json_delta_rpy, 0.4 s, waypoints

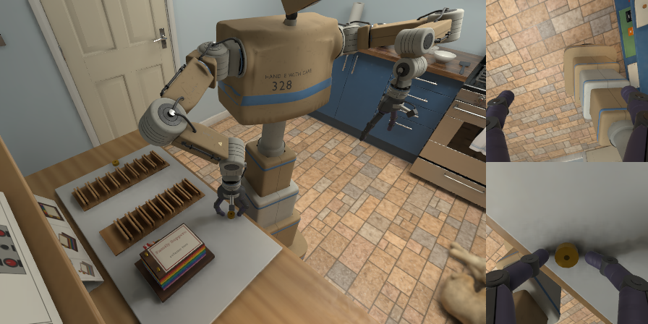R 248 -326 28, 0 0 -100, -46 -89 0, 42, tips 0 -29 146, 0 29 147. L 322 218 266, -3 -1 -100, 0 -100 1, 126, tips 0 72 146, 0 -71 147. Base. Camera 759 -580 786, -65 37 -67, 47 88 4

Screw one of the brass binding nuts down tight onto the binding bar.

{"right": {"position": {"x": 0.2, "y": 0.7, "z": 1.5}, "rotation": {"roll": 0.1, "pitch": 0.5, "yaw": 0.0}, "grip": 0.13, "thumb": {"thumb_x": 0.0, "thumb_y": 13.1, "thumb_z": 0.0}, "index": {"index_x": 0.0, "index_y": -11.9, "index_z": -0.1}}, "left": {"position": {"x": -0.1, "y": 0.0, "z": 0.0}, "rotation": {"roll": 0.1, "pitch": 0.0, "yaw": 0.0}, "thumb": {"thumb_x": 0.0, "thumb_y": 0.3, "thumb_z": -0.1}, "index": {"index_x": 0.0, "index_y": 0.1, "index_z": 0.1}}, "base": {"forward": -0.1, "left": 0.0, "turn_left": 0.0}}
